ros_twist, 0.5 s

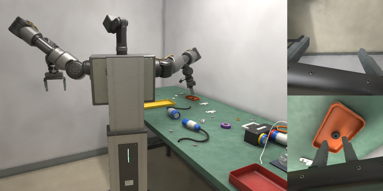R 499 -648 45, -13 -23 -97, 87 -50 0, 31. L 352 448 180, 0 0 -100, 0 100 0, 110. Base. Camera -1152 93 522, 95 -17 -27, -18 -98 0

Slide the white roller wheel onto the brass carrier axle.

right_twist: {linear: {x: 0.051, y: 0.204, z: 0.017}, angular: {x: 0.00, y: -0.01, z: -0.01}}
right_gripper: {position: 0.039}
left_twist: {linear: {x: 0.000, y: 0.000, z: 0.000}, angular: {x: 0.00, y: 0.00, z: 0.00}}
left_gripper: {position: 0.110}
cmd_vel: {linear: {x: 0.000, y: 0.000}, angular: {z: 0.000}}
